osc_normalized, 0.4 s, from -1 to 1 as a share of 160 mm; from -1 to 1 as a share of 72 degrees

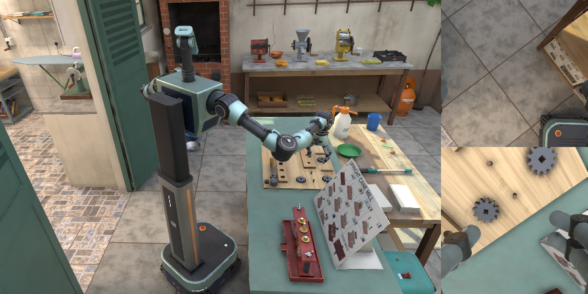R 434 -547 175, -1 -1 -100, 7 -100 1, 65, tips 0 -42 145, 12 41 147, -12 40 147. L 544 489 252, 44 0 -90, 0 -100 0, 126, tips 0 75 145, 12 -74 147, -12 -74 147. Base. Camera -866 -1111 1100, 60 60 -53, 69 -73 -4

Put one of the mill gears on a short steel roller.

[0.034, -0.045, 0.002, 0.000, 0.000, 0.000, -0.03, 0.000, 0.000, 0.000, 0.000, 0.000, 0.000, 0.000, 0.000, 0.000, -0.008, -0.003, 0.005, 0.000, 0.000, 0.000, -1.00, 0.000, 0.000, 0.000, 0.000, 0.000, 0.000, 0.000, 0.000, 0.000, 0.000, 0.000, 0.000]
